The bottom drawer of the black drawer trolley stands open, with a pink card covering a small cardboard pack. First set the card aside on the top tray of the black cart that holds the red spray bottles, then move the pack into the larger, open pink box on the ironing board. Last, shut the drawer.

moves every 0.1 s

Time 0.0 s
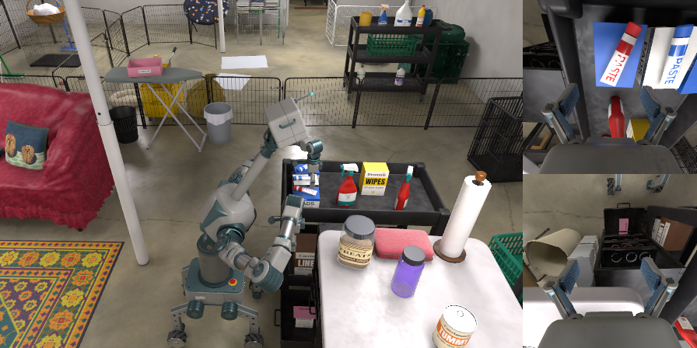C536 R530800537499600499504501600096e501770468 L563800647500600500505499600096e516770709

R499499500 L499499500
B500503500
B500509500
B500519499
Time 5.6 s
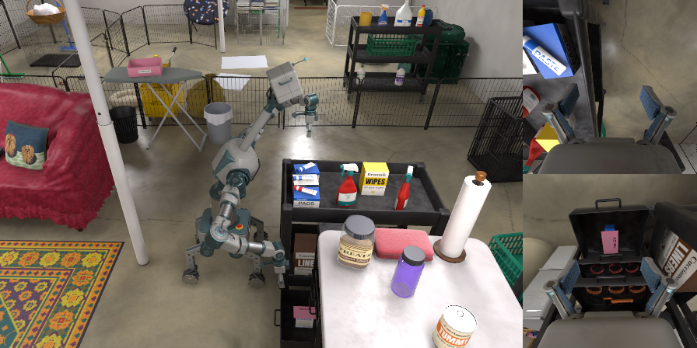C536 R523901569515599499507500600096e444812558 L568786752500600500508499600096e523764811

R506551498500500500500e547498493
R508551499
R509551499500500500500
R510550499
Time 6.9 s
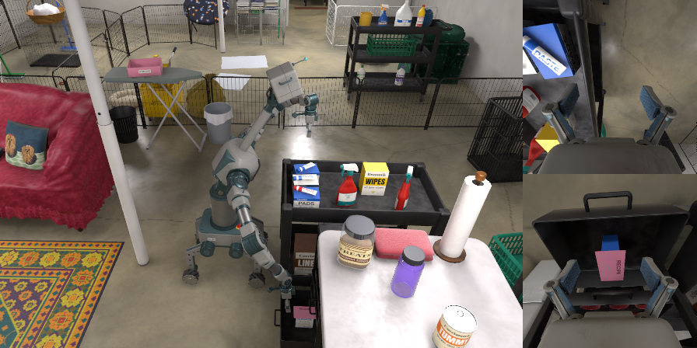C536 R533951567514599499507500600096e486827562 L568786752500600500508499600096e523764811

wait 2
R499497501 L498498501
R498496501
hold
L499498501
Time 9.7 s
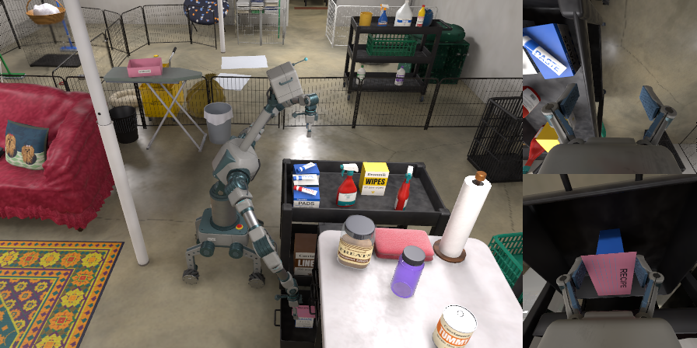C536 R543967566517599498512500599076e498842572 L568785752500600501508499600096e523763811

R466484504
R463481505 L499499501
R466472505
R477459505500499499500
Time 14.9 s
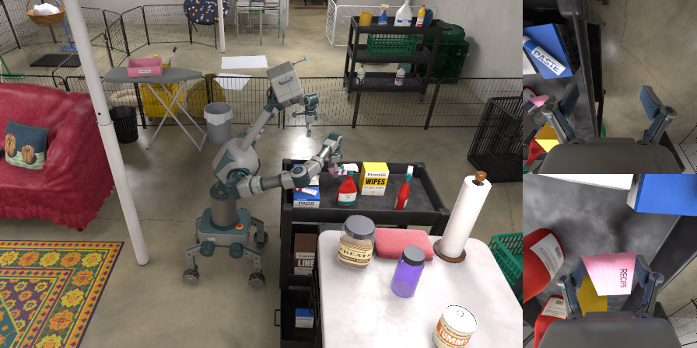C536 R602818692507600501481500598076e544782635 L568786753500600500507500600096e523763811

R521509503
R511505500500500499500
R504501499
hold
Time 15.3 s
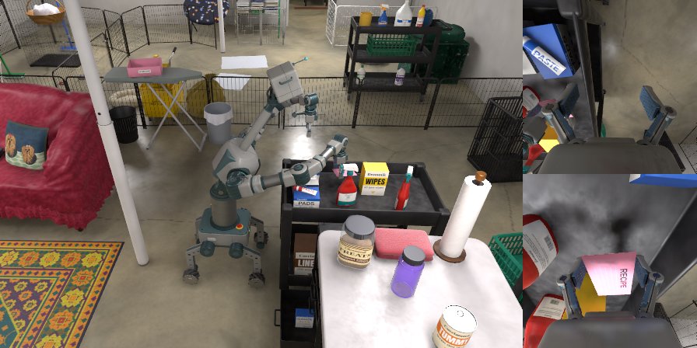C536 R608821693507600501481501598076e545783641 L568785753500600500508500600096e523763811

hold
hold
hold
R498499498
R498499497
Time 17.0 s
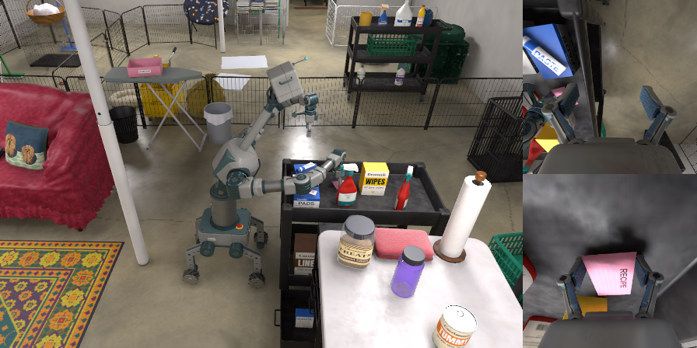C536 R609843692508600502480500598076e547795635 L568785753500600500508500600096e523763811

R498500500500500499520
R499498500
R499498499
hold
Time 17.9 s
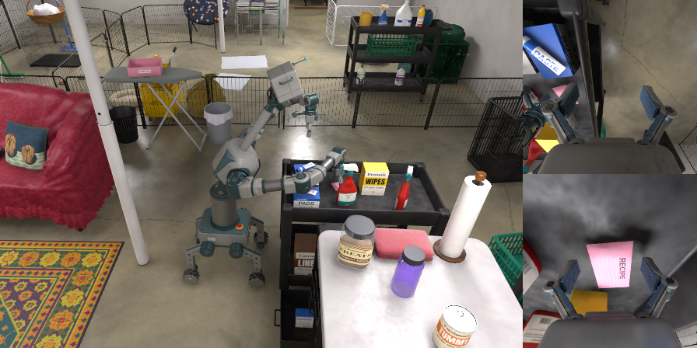C536 R609839692509600502480500598096e547792635 L568786753500600500508500600096e523763811

R494447498
R491445497
R485449494
R472459489e491480482
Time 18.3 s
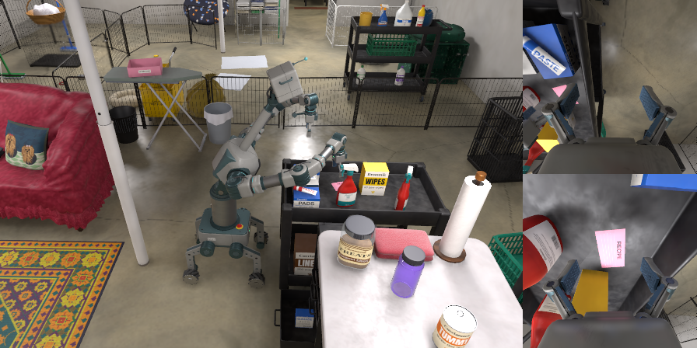C536 R606817692508600502480500598096e544781637 L568786753500600500508500600096e523763811

R460471484501500499500e491486464
R453482480501500498500e490493455
R450490478501501498500e488497455
R450494475501501498500
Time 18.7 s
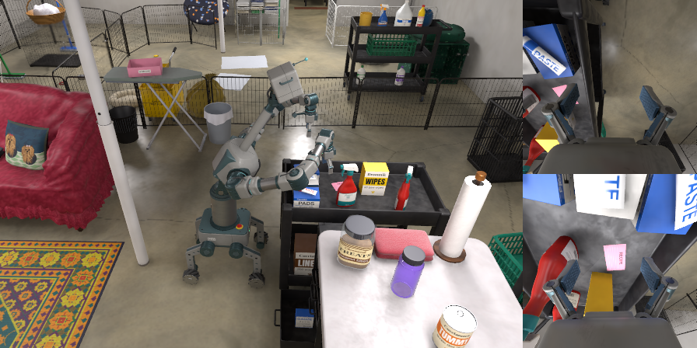C536 R587806684512599503481500598096e538775618 L568785752500600500508500600096e523763811

R451495471500501498500
R455496466500501498500
R459496462501502498500
R462497458501503498500
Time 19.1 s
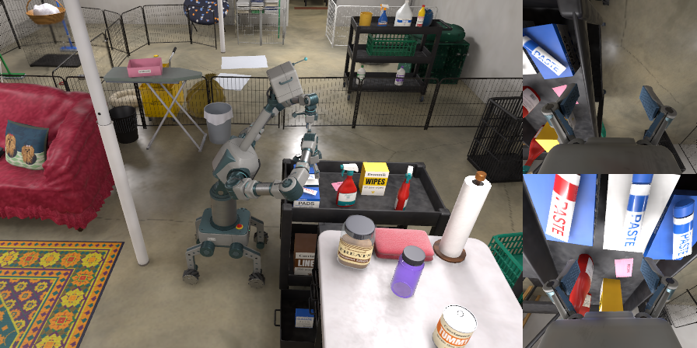C536 R567804670518598503483500599096e529776598 L568786753500600500508500600096e523763811

R465498455500503498500e470507457
R469498454500503498500e467508459
R471498452500503497500e463510460
R471499451500504497500
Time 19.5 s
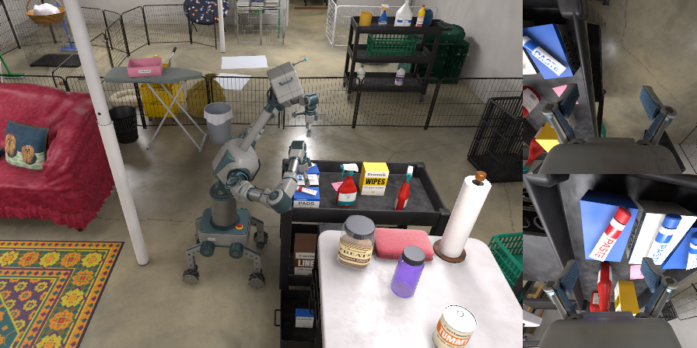C536 R554803650523597503487500599096e514779579 L568785753500600500508500600096e523763811

R471499451500504497500
R472499451500504497500
R472501451500504498500
R473505451500503498500
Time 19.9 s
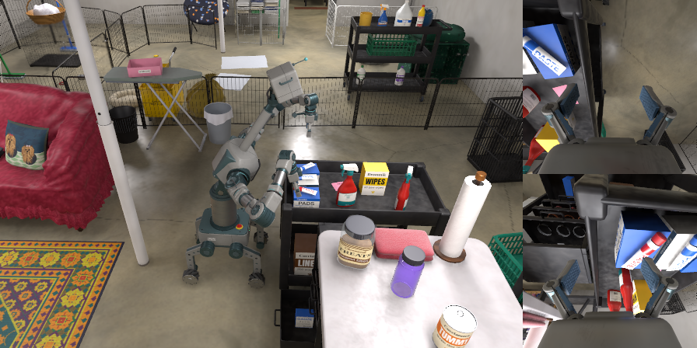C536 R541804629529596502493500600096e493787565 L568785752500600500508500600096e523763811

R475509451500503498500
R477515451500504499500
R479521453500504500500
R482527456499504501500
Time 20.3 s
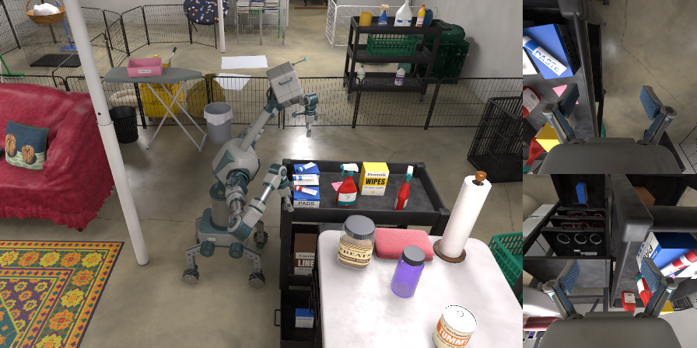C536 R533809611531595502498499600096e469799557 L568785752500600500508500600096e523763811

R483531458499503501500
R485533459499503501500e450522501
R486534460499503501500e457519506
R488537462500503502500e461515508
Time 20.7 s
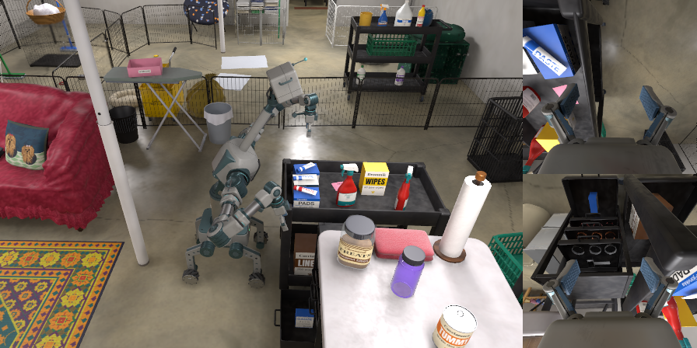C536 R525825590530595500502499600096e445809558 L568785752500600500508500600096e523763811

R489540465499503502500e465511509
R491544470499503501500e470510509
R494546476499502500500
R497548482
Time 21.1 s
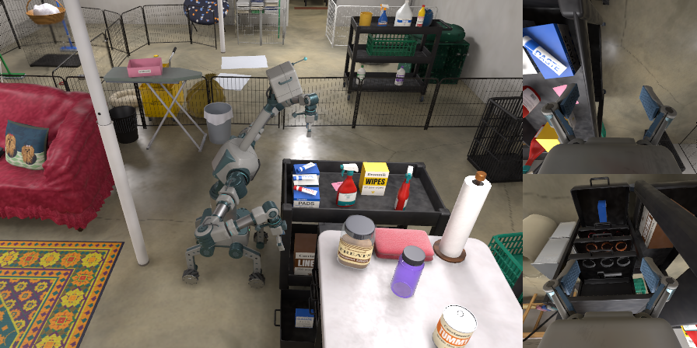C536 R522845577528596499506499600096e431813562 L568785752500600500508500600096e523763811

R500552488e492502504
R504554492499501499500
R505553494
R504551496e508499496
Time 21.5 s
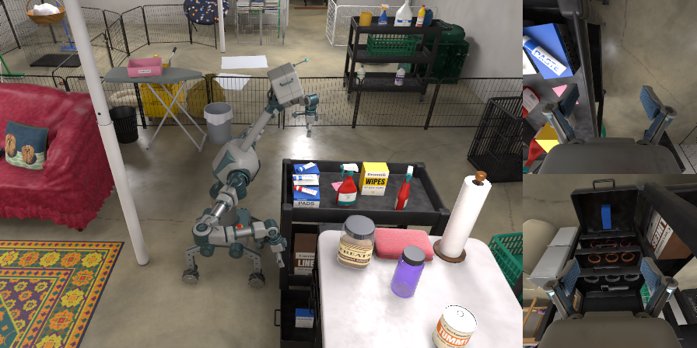C536 R523868572528596499507499600096e428813564 L568785752500600500508500600096e523764811

R503552497e513499494
R505554496e518499492
R505554496499500499500
R505552496e532491489
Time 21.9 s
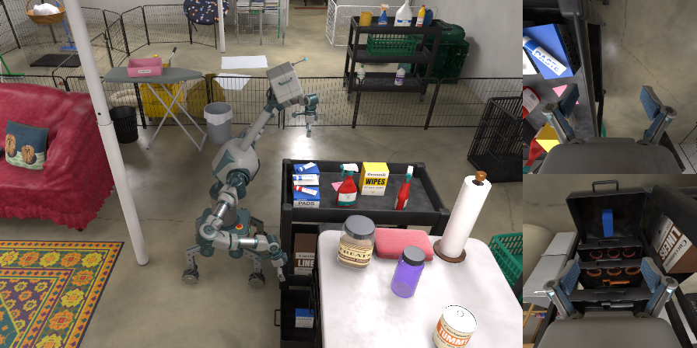C536 R524889570528596499507499600096e434813561 L568785752500600501508499600096e523763811

R506552497500500498500e540489488
R507553498e549495488
R509553498500500498500e553503491
R511553498
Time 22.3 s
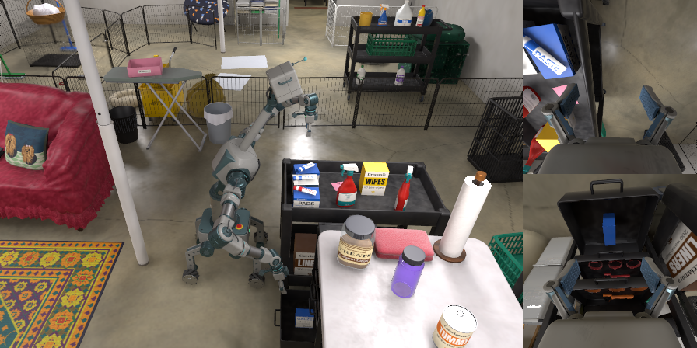C536 R527916568530595498507500600096e452810557 L568785752500600501508499600096e523763811

R513552499500499498500
R516550499
R516550500499500498500e547531508
R516545501499500497500e538535511
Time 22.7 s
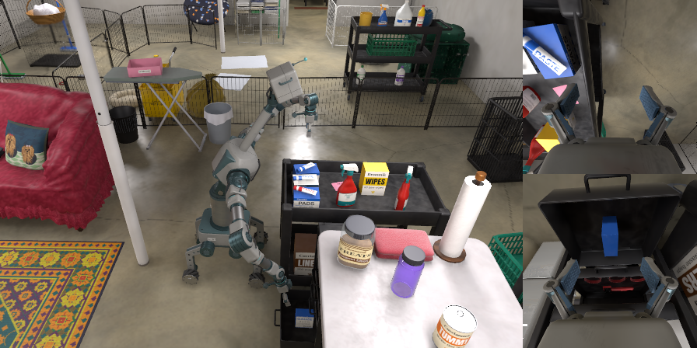C536 R533939566533595498506500600096e473820558 L568785752500600500508499600096e523763811

R515540502
R514530502500501498500
R510522502500501498500
R505510501
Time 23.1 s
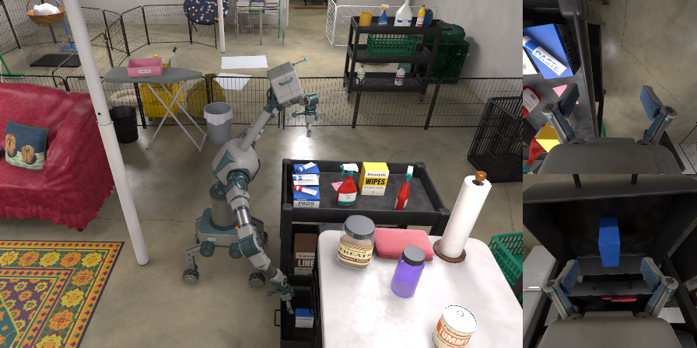C536 R539954567535594498507499600096e483832562 L568785752500600500508499600096e523763811

R502502501
hold
hold
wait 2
R499497501
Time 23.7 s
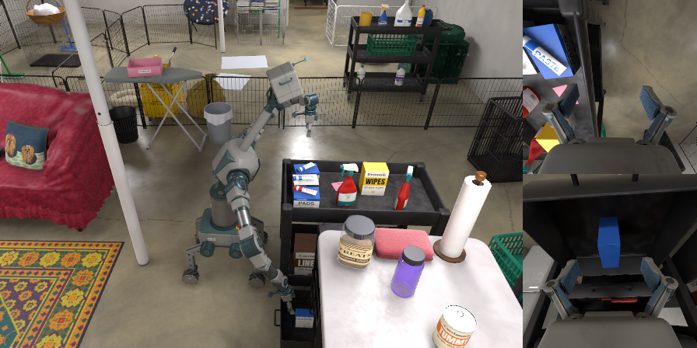C536 R539955567536593498507500600096e483833563 L568785752500600500508499600096e523763811

R500497502
hold
hold
hold
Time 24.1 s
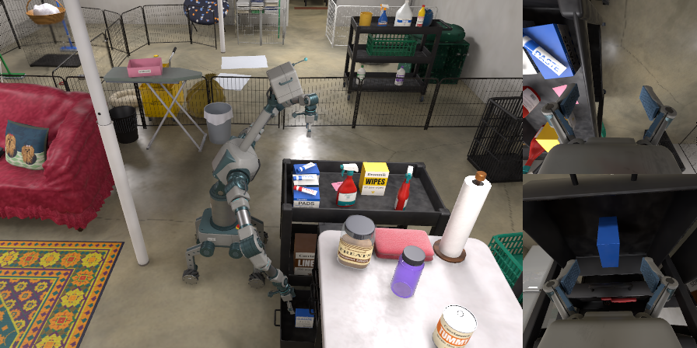C536 R540955567536593498507500600096e483833563 L568785752500600501508499600096e523763811

R506507499500500499496
R514516498500499498491
R518521499499499497500
R518521499499500497496e513529517
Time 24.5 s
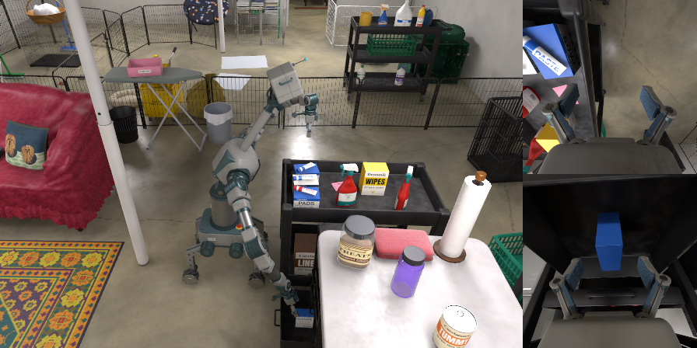C536 R546963566538592498506500600085e488839567 L568785752500600500508499600096e523763811

R516520499499500497500
R514518499499500498496
R511516499
R509514500500500499497
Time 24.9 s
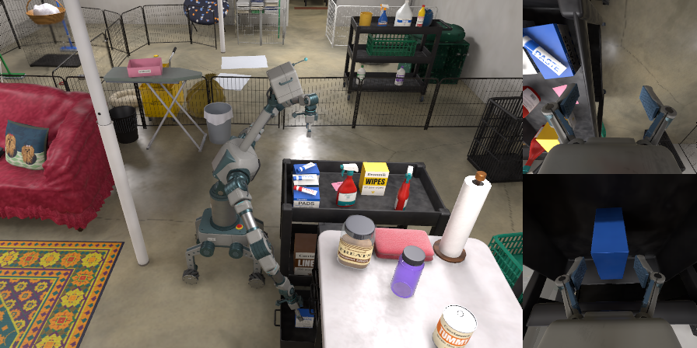C536 R552972565540591498506500600076e494849574 L568785752500600501508499600096e523763811

R505512501
R505509501
R503504500
hold
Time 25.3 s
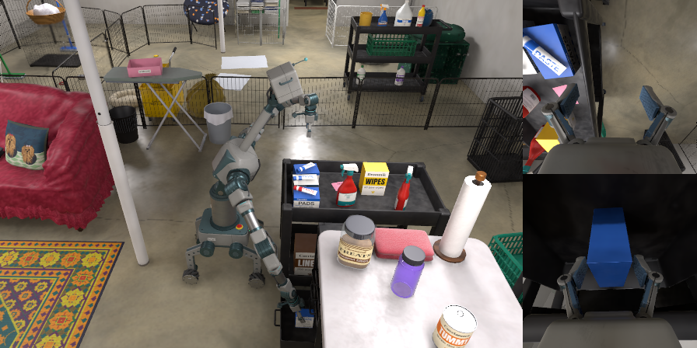C536 R554976565541591498506500600075e499853580 L568785752500600501508499600096e523763811

hold
R499497501499500500473
hold
R499498501500500500500
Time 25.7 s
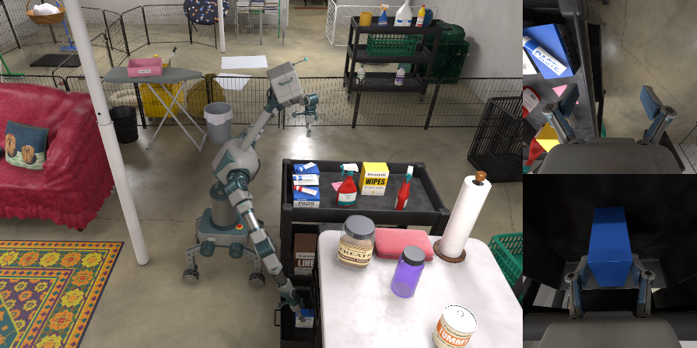C536 R554976565541591497506500600052e499853580 L568785752500600501508499600096e523763811

hold
hold
hold
R491488502
R483479503
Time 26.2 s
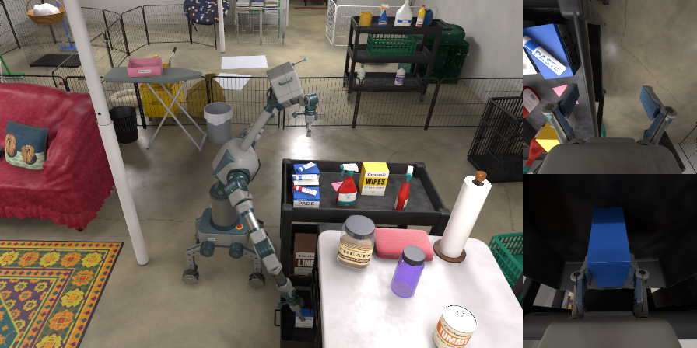C536 R553974565540591497506500600049e497852578 L568786752500600501508499600096e523763811

R474476502
R467477503
R468470502
R475460503
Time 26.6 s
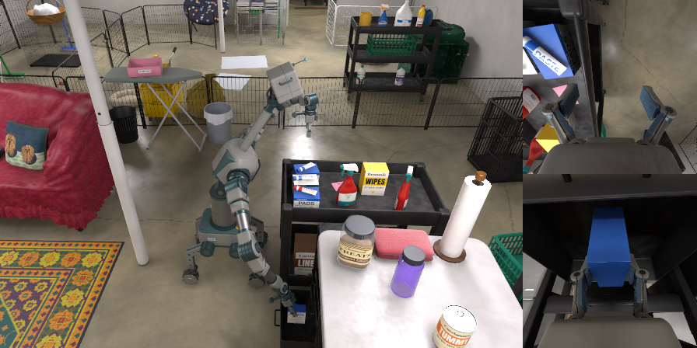C536 R541963566540591497506501600049e479844566 L568785752500600501508499600096e523763811

R481451503
R485447503501501500500
R488445504
R489444504
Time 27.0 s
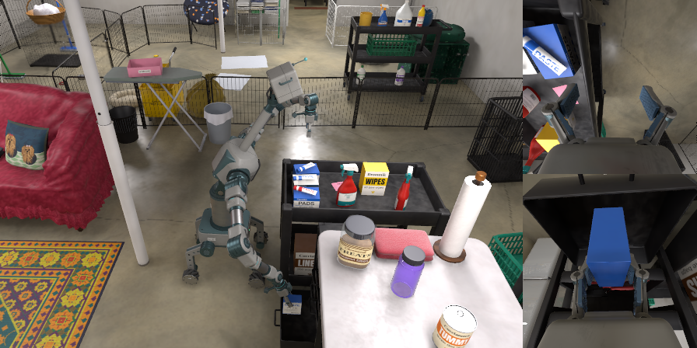C536 R535941567541591497507500600049e468826558 L568785752500600501507499600096e523763811

R491444504
R493445505
R495444506
R496445506
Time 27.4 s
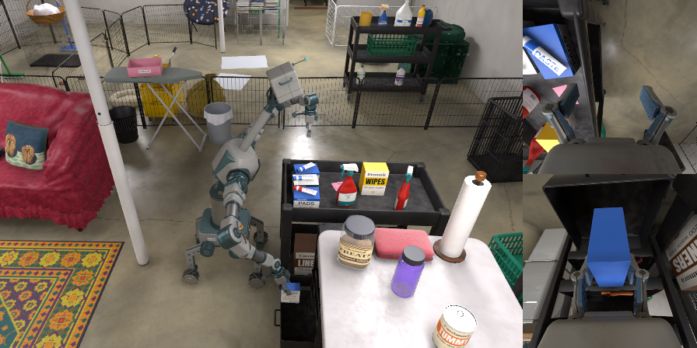C536 R532918569541591497506500600049e458808556 L568785752500600501508499600096e523763811

R496444506
R496445506
R497444506
R498444506
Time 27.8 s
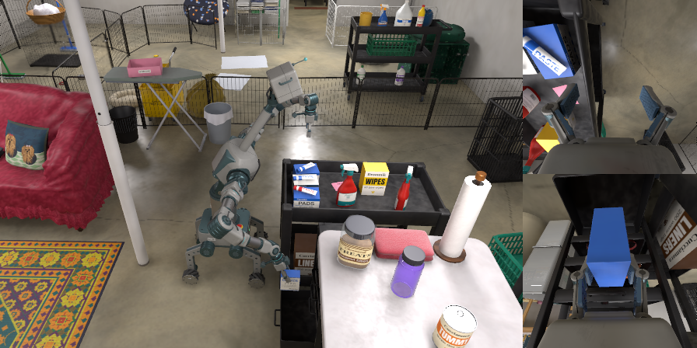C536 R531894571540591497506500600049e448793558 L568785752500600501508499600096e523763811

R497444506
R497444506
R497444506501501499500e480478512
R498443506e480482512
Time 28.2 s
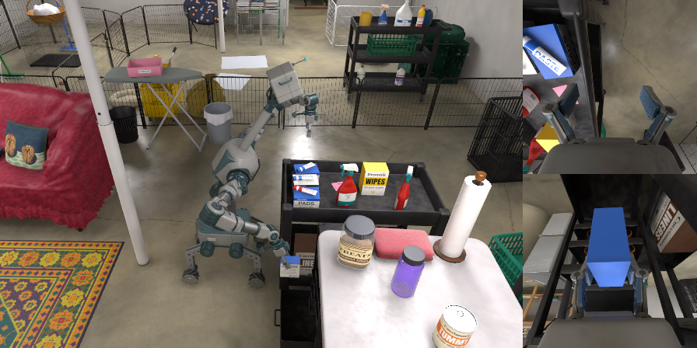C536 R530873574540591497506501600049e439780564 L568785752500600501508499600096e523763811

R498442507e481484512
R498443507e483492510
R500445509e487500506
R503444510
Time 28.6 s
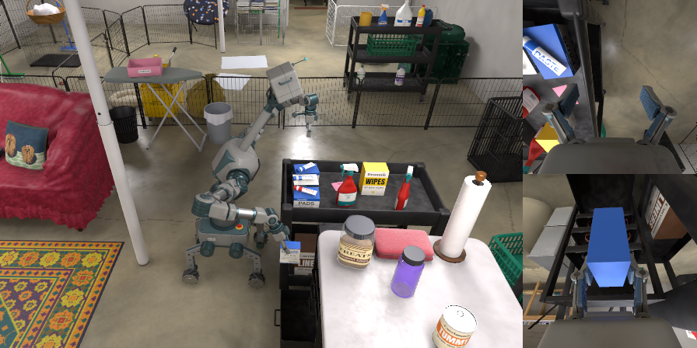C536 R529847577540591497507501600049e430775569 L568785752500600501508499600096e523763811

R506444512
R509445515
R512447518
R515448519
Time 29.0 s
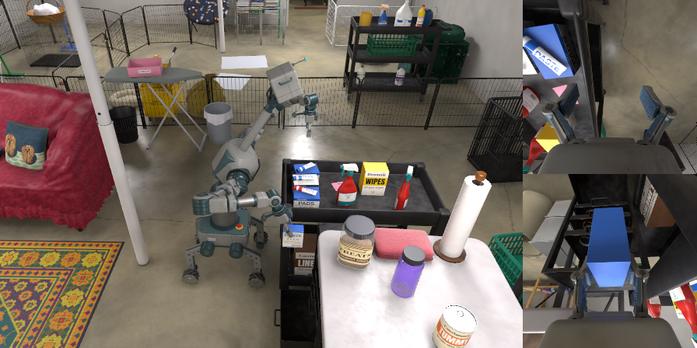C536 R533824583540591496507501600049e432774569 L568785752500600501508499600096e523763811

R517450521
R519451522e534488495
R519451522e531476503
R519451523e527466512
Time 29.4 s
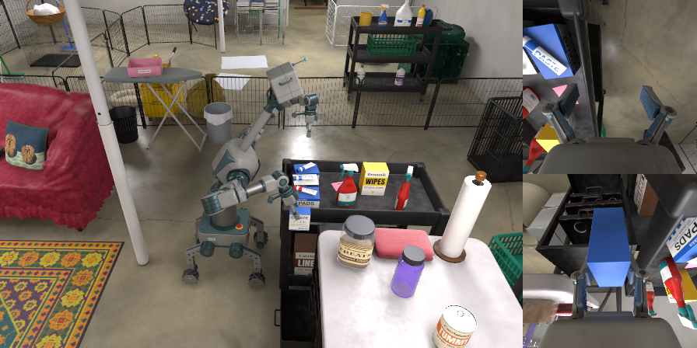C536 R540806591540592496507501600049e444768568 L568785752500600501508499600096e523763811

R519451523e524461518
R520452523e523462522
R518455521e521467523
R516460519e521476518
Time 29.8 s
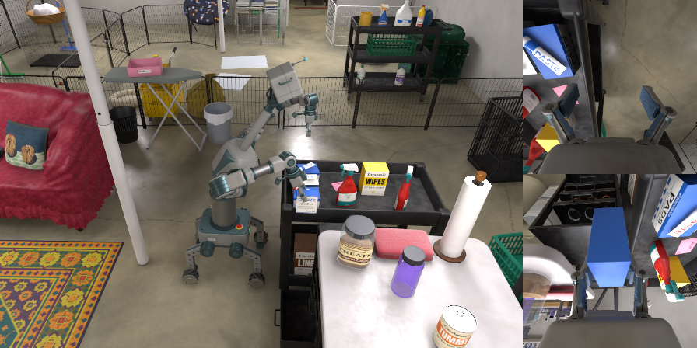C536 R549784601540592496507501600049e453751577 L568785752500600501508499600096e523763811

R513468515e519484512
R508477510e516491506
R504487505501500499500
R501495501501500499500
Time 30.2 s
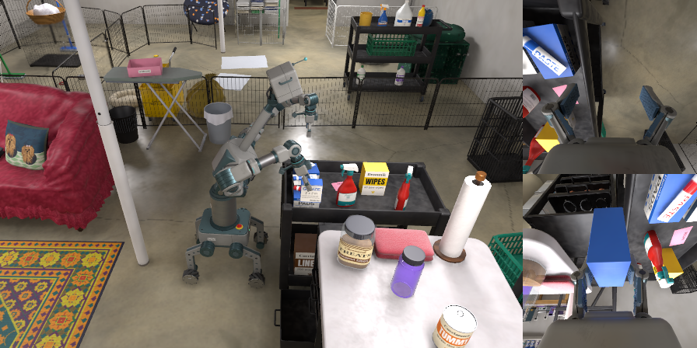C536 R553774606540592497507501600049e459747581 L568785752500600500508500600096e523763811

R499498500
hold
hold
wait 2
R498499500
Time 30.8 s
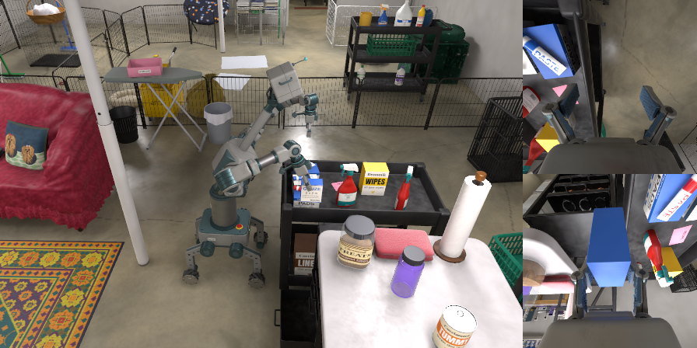C536 R554774606541591497507500600049e458747581 L568785752500600500508500600096e523763811

hold
hold
hold
B499502503
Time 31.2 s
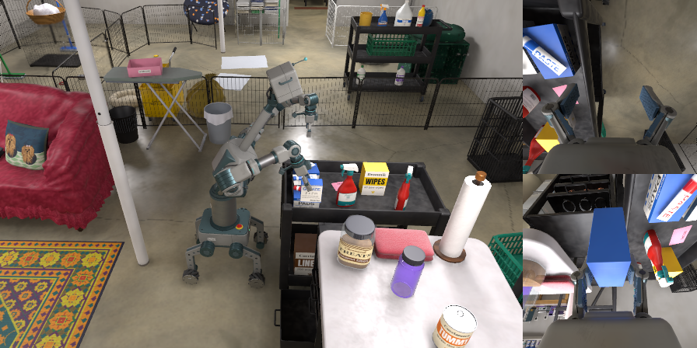C536 R553774606541591497506500600049e458747580 L568785752500600500507499600096e523763811

B497510513
B495521526
B492533539
B489542550
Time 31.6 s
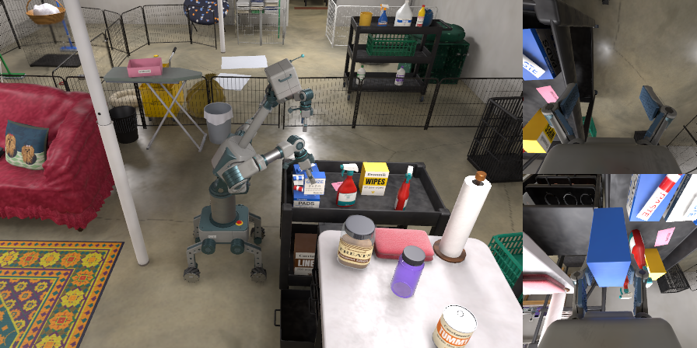C536 R560775626541591502497499600049e465746591 L561785773500600501498499600096e513764825

B486550560
B483555568
B482557573
B482557574
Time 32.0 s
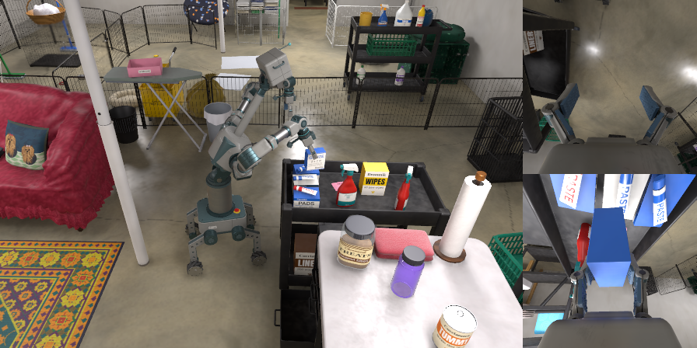C536 R566774680540591509477500597049e481746623 L536786824500600500477500597096e480764862

B482557574
B482554570
B484550565
B487543555
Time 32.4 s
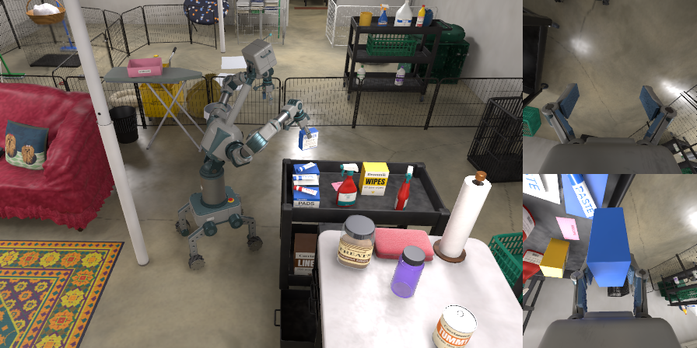C536 R561774730537591517457501590049e490747657 L503785865500600500458500591096e440763891

B490536545
B493526533
B496515519
B499506508
